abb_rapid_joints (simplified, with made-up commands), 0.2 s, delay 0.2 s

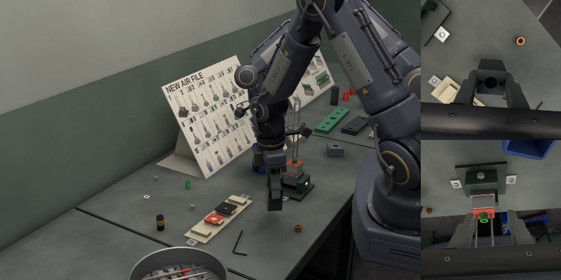R joints 4 50 12 90 -17 77 32, 397 -139 121, -55 11 -83, -18 -98 -1, 47. L joints -36 45 -17 114 -5 33 56, 371 53 93, -8 -4 -100, -48 88 0, 38. Torso joints 542. Base. Camera 77 1126 721, 36 -84 -41, -92 -39 -2
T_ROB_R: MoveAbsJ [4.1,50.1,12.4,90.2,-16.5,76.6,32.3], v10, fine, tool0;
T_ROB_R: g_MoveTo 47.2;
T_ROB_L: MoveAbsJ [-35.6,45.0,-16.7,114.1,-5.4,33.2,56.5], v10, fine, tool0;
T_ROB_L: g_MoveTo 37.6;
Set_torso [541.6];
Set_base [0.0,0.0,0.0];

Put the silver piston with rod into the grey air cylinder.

T_ROB_R: MoveAbsJ [11.3,44.6,11.5,84.2,-20.7,81.2,23.0], v300, fine, tool0;
T_ROB_R: g_MoveTo 23.2;
T_ROB_L: MoveAbsJ [-42.8,38.8,-12.6,106.6,-7.2,49.8,53.4], v300, fine, tool0;
T_ROB_L: g_MoveTo 27.7;
Set_base [0.0,0.1,0.0];
